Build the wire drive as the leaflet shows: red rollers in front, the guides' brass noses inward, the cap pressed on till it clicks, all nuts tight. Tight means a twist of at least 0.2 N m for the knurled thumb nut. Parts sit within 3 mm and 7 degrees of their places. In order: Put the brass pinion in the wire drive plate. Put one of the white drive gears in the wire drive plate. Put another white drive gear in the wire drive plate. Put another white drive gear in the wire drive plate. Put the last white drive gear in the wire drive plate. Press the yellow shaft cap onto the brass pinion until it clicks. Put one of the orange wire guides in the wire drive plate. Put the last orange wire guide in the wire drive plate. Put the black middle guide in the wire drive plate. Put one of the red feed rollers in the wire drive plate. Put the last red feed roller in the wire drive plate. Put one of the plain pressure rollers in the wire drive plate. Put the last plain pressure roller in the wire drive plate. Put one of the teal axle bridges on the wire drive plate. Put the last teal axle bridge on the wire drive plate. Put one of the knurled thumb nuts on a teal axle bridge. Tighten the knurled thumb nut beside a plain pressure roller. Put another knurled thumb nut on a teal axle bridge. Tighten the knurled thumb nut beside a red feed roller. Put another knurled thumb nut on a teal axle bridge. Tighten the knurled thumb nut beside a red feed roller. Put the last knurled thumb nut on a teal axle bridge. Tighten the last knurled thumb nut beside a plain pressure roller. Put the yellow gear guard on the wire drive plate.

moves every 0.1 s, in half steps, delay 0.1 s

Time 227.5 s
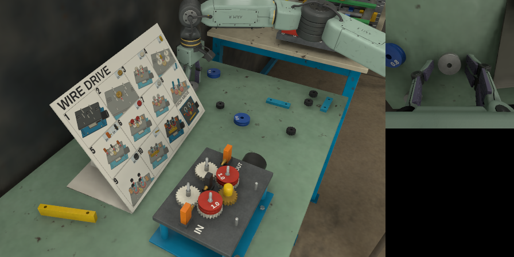C540 R499661496500600500444500417068e589602486

R500500500500500500460
R500500500500500500460
R500500500500500500460
R500500500500500500490
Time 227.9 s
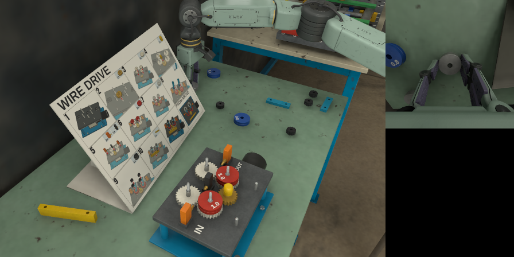C540 R499661496500600500444500417047e589602486

R500500500500500500490
R500500500500500500490
hold
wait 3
R500474500
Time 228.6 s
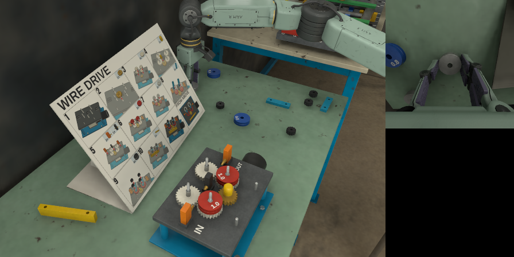C540 R499661496500600500444500417047e589602486

R504448497500502500500
R525428483
R550428465500504500500
R571442445500504500500
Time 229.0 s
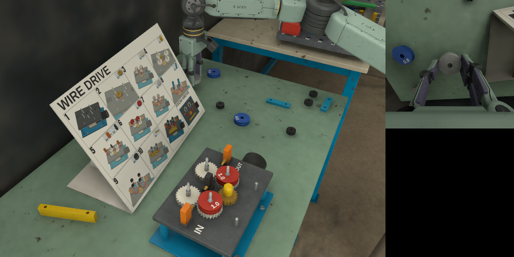C540 R504648493500600501443500418047e595594489

R576460424498504500500
R560470404498504498500
R539470388e516464497
R515472383497504496500e488468482
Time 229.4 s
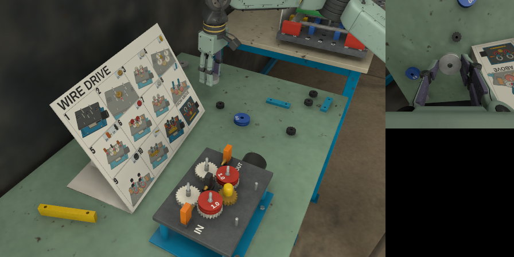C540 R517641474499600501441500420047e605587493

R502472379
R494472377500502500500
R488472378500502500500
R486472380498504500500
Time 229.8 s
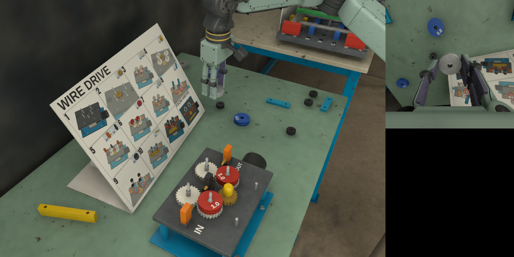C540 R516635448500600501439500421047e597582486

R486474378
R486474380500502500500
R484472381500504500500
R485474383
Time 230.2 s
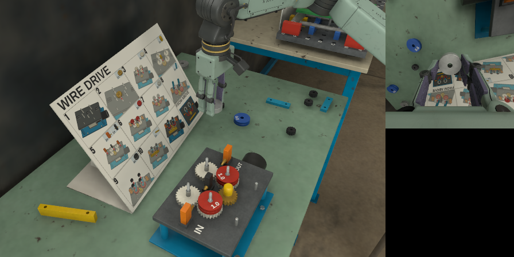C540 R513629422500600501437501423047e586578474

R486474380498502500500e440504435
R486474380498504500500e441508430
R487476382e447498421
R488476388500502502500
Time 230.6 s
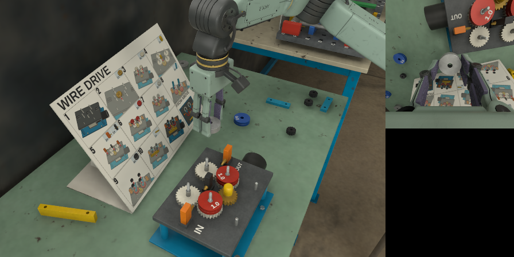C540 R510624396501600500435500424047e573578459

R487480396500502502500
R490502431
R496524460498502500500
R499522484498502500500
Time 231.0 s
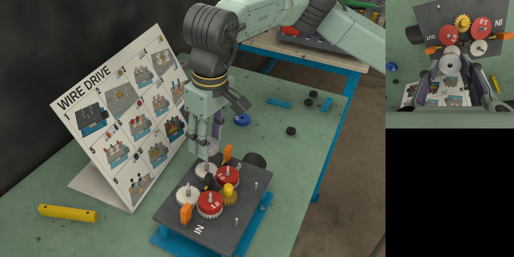C540 R508624380500600500434500425047e567578447

hold
hold
hold
R500506502
R501514504
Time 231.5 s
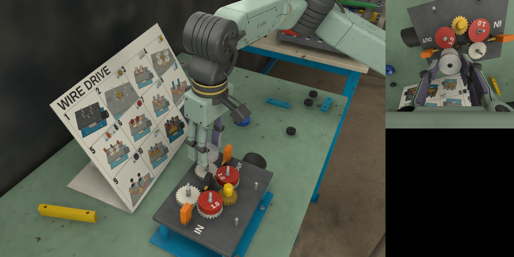C540 R508625379500600500434500425047e567578447

R500522502
R500528502
R500528500
R500524500
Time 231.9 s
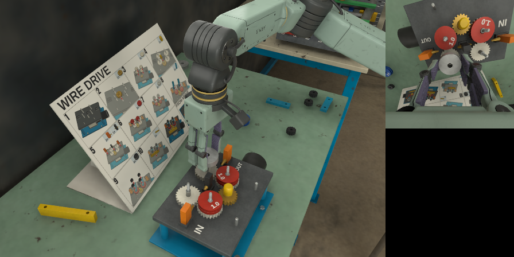C540 R508631380500600500434500425047e567581448

R500520500
R500518500
R500518500
R500516500
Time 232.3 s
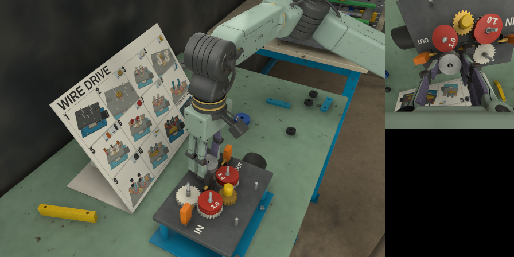C540 R508635380500600500434500425047e566582449

R500510500
hold
hold
R500502500500500500510
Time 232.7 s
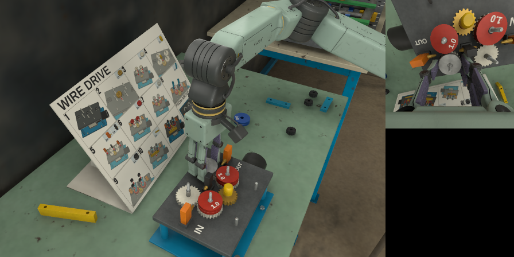C540 R508637380500600500434500425047e566583449

R500502500500500500507
hold
hold
hold
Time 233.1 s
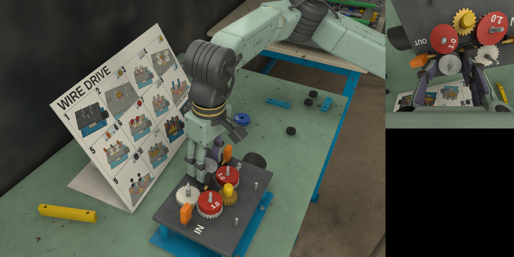C540 R508637380500600500434500425054e566584449

hold
R500476500
R500452500
R500436500
R503434505
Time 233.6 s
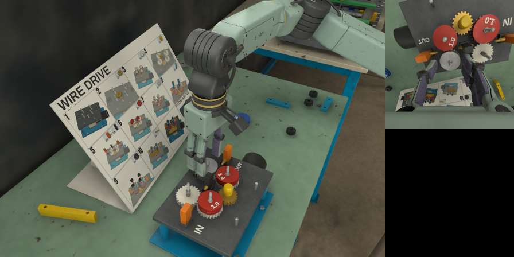C540 R508629380500600500433500425054e567580448

R522452536
R541474571
R551492594
R557502601
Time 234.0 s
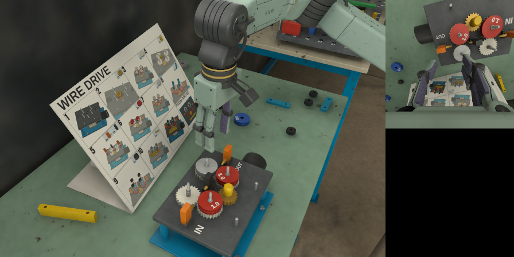C540 R514622390499600500434500425054e572576454

R556506597
R553506591
R541506573
R529504551
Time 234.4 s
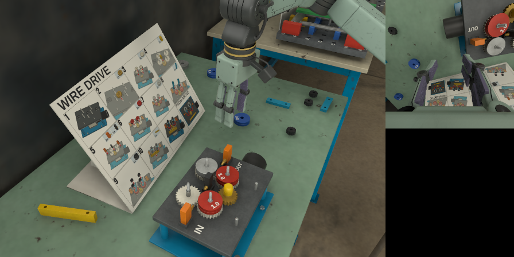C540 R526623411499600500434499425054e588577476

R516502527
hold
hold
hold
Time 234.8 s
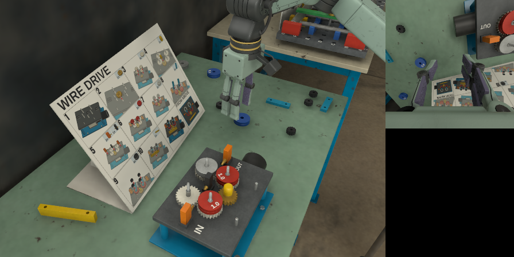C540 R528623415500600500434500425054e590577478

B502502500
B506507500
B511514500
B517522500
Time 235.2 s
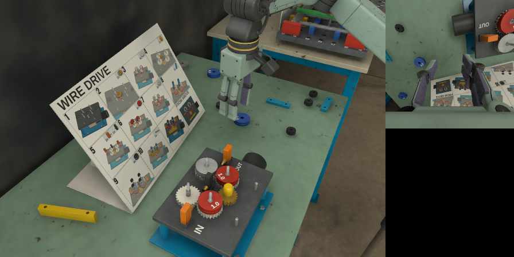C540 R525623413500600500434500425054e587577477

B522529500
B526534500
B529537499
B531538499
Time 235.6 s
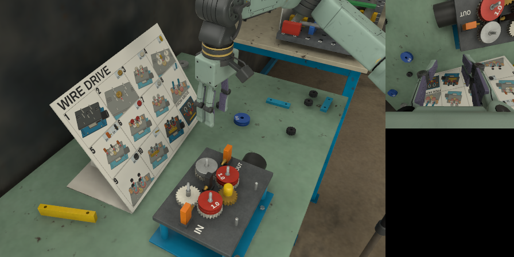C540 R511623407500600500434500425054e575577472

B531539500
B531540500
B530538500
B526533500
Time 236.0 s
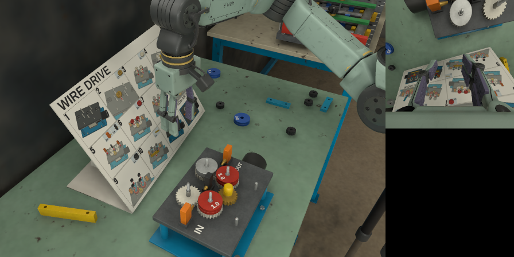C540 R488623399500600500433500425054e551577463

B521527500
B517521499
B512515500
B506507500
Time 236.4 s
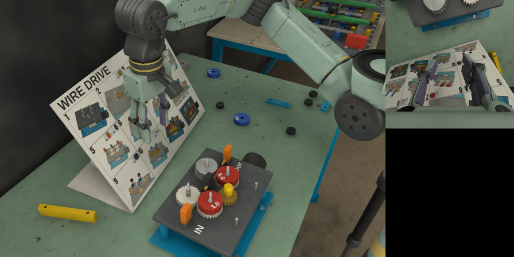C540 R477623394500600500433500425054e539577458

hold
hold
hold
hold
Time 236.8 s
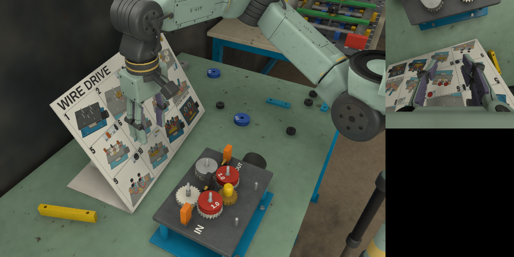C540 R477623394500600500433500425054e539577458

hold
hold
R513500524500502500515
R525500552
R539500580500504500500
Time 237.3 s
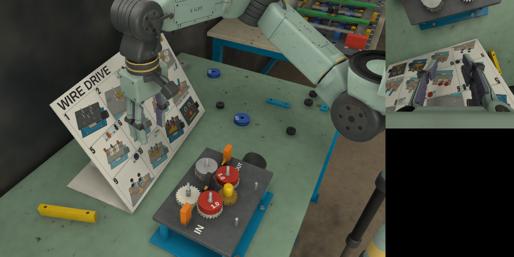C540 R478623398500600500433500426058e543578462

R548500596500506500500
R554500607500506500500
R557500611500506498500
R558500613502506498500
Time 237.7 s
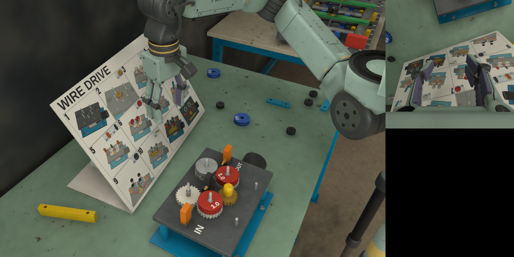C540 R489623418499600500430499429069e562581474

R558500615502506498500
R558500615502506498500
R555500611500508500500e596512521
R556502613500508500500e601484506
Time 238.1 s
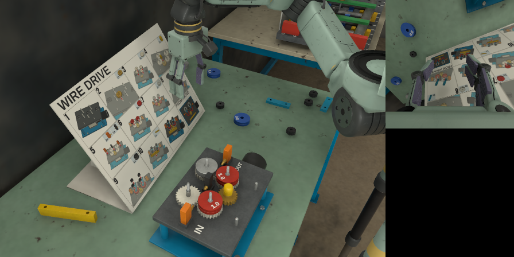C540 R501623443500600500427500432069e583586481

R553502612502506498500e590484500
R548504615502506498500
R536512617500506500500e554516503
R523522622500508500500e542496496
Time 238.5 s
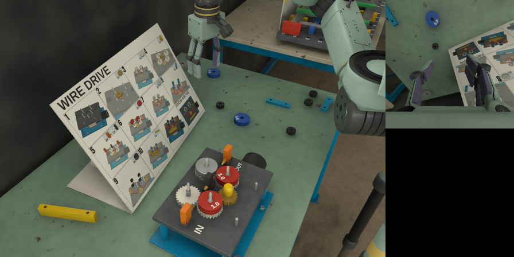C540 R512624467500600499423499436069e600586481

R508530621502508500500e518494496
R491536618504508499500
R476544613502506500500
R460552606502506500500
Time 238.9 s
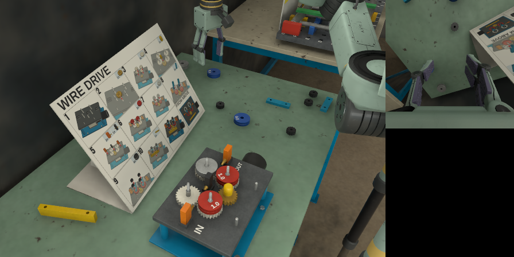C540 R513630493500600499420500440069e599588482

R449556602502506500500
R442558597502506502500
R441558594502506502500
R443556589504506501500
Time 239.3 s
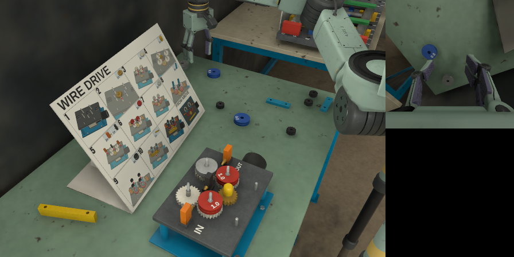C540 R504641512500600498418499443069e588594483

R444552587504506501500
R455542568504506501500
R469530547
R480516522
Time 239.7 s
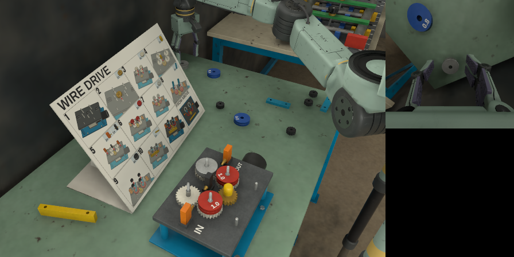C540 R494651530501600499415500447069e569600481

R489504506
hold
hold
hold
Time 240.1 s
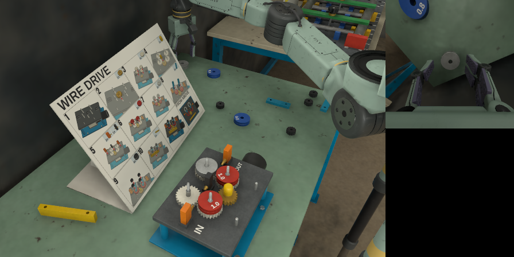C540 R492653533500600500415500448069e564601480

hold
R496516503
R495532503
R496538503
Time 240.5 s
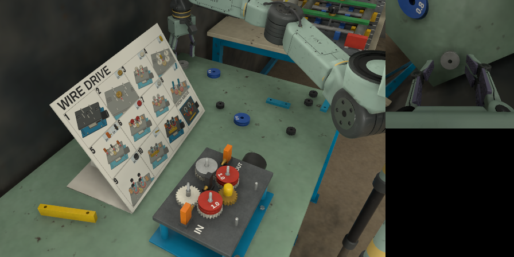C540 R491656534500600500415500448069e564603480

R498528502
R500514500
R500506500
hold
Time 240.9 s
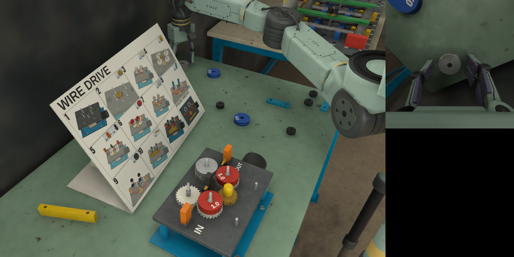C540 R491661534500600500415500447069e564605480

R500500500500500500460
R500500498500500500460
R500500500500500500460
R500500502500500500460
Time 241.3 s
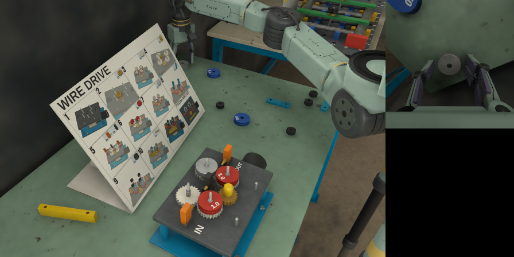C540 R491661534500600500415500447059e564605480

R500500500500500500460
R500500498500500500460
R500500500500500500490
R500500500500500500490
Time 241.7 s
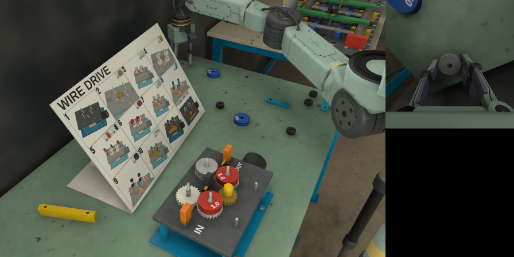C540 R491661534500600500415500447047e564605480

R500500500500500500490
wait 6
R502500500
hold
hold
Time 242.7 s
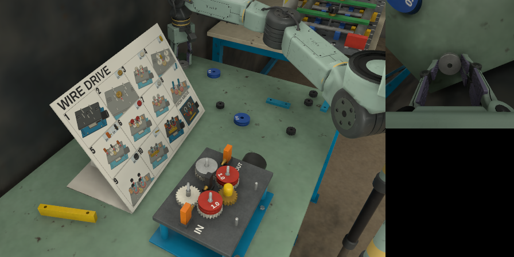C540 R491661534500600500415500447047e564605480

hold
R500474500
R505446493
R520430465500496500500
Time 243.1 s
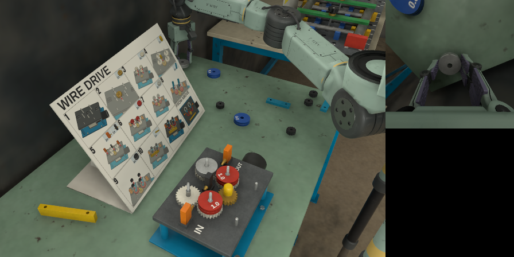C540 R491656533500600500415500447047e565602480

R540430435500494500500
R552434414498494500500
R554436405496494501500
R554438403496494499500
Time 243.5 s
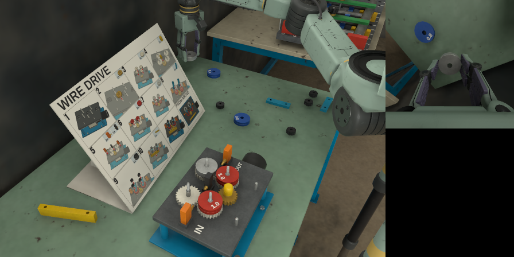C540 R499643520499600501417500444047e580596483

R556438403498494498500
R553442401498494498500
R547446399498494498500
R537450392498494498500
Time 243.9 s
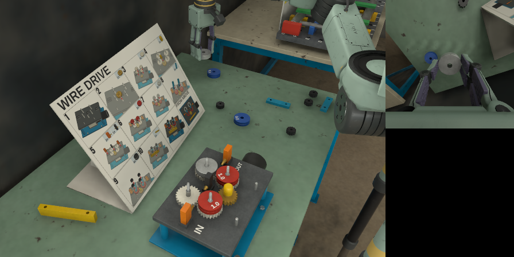C540 R512630496499600501420500440047e600587482

R530454386498494498500
R520464380498494498500
R510472380496494499500
R500480378496494499500
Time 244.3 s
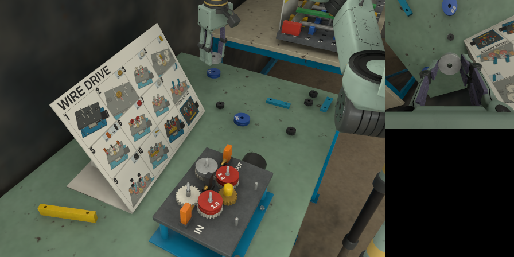C540 R517622471500600501423501437047e604581479

R491486377498494500500
R483494375498494500500e460472492
R478498374498494500500e447466488
R477498374498494500500e431480492
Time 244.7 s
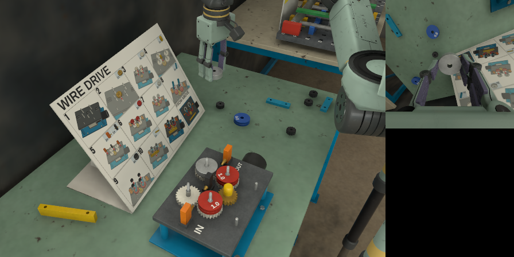C540 R514620448500600501425501434047e599577478

R476498372498492500500e414500497
R477498374e408498490
R475498375498494500500e395506487
R476498372498494500500e389502478
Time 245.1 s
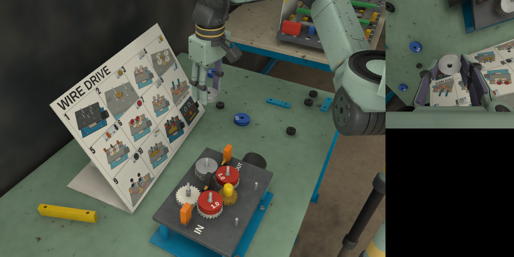C540 R509620418500600501428501430047e577574475

R477500376498494500500e384510470
R477500376498494500500e387502458
R475498377498494500500e387504445
R477498374498494500500e389504435
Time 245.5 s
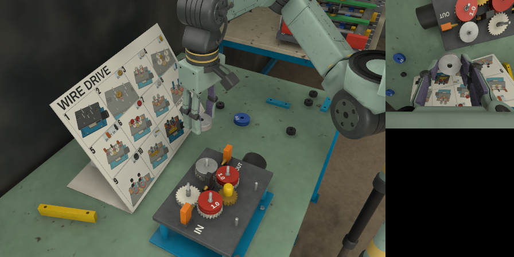C540 R504620392500600501431501427047e553574466

R477498376498494500500e401494426
R478500380498494502500e406500421
R480504392498494502500e414516426
R485520427498494500500e441522451
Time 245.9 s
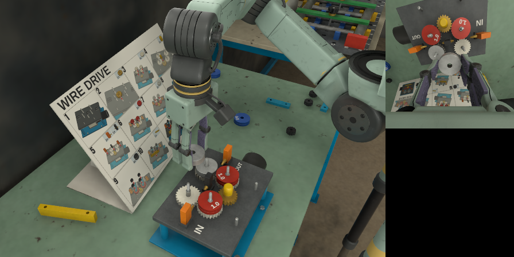C540 R500620370500600501434501425047e536574454

R490530461
R497522484
hold
R500500500
